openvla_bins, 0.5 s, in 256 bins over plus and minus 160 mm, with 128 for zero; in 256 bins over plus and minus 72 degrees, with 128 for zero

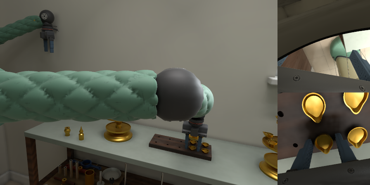R 259 264 921, -5 97 24, 94 13 -31, 45. L -601 -282 1273, -6 97 24, 66 22 -72, 110. Base. Camera 500, 6 -97 -24

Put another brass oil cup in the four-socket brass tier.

128 128 128 128 128 128 53 128 128 128 128 128 128 255 128 128 128
